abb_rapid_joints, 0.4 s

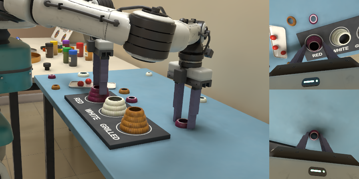R joints 71 58 -76 91 80 -88 32, 487 -352 14, 0 0 -100, 0 -100 0, 48. L joints 77 2 -83 95 78 -98 76, 368 -64 54, -1 0 -100, -26 -97 0, 74. Torso joints 379. Camera -146 -954 361, 57 77 -29, 81 -58 5
T_ROB_R: MoveAbsJ [70.8,58.1,-76.2,91.1,79.9,-87.6,32.2], vmax, fine, tool0;
T_ROB_R: g_MoveTo 47.6;
T_ROB_L: MoveAbsJ [77.3,2.3,-82.9,94.6,78.1,-97.6,75.6], vmax, fine, tool0;
T_ROB_L: g_MoveTo 73.6;
Set_torso [379.1];

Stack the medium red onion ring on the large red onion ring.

T_ROB_R: MoveAbsJ [75.2,58.6,-76.9,94.5,82.3,-90.9,34.7], vmax, fine, tool0;
T_ROB_R: g_MoveTo 46.7;
T_ROB_L: MoveAbsJ [79.4,4.9,-80.4,97.8,79.9,-99.7,76.7], vmax, fine, tool0;
